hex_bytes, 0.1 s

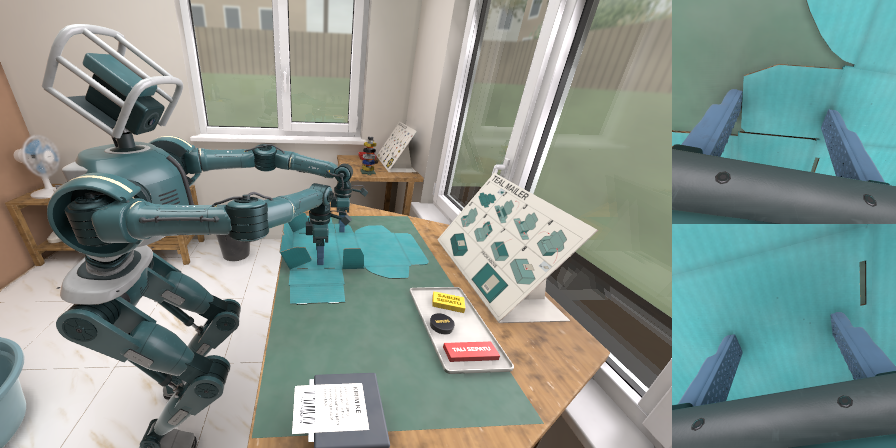R -35 534 853, 0 100 0, 9 0 -100, 79. L 40 534 1071, 0 100 -6, 2 -6 -100, 71. Base. Camera 1329, 1 44 90, 100 -3 0

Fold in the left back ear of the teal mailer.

8008008008008008004627F87FE7E780D89E80E5C4800800800
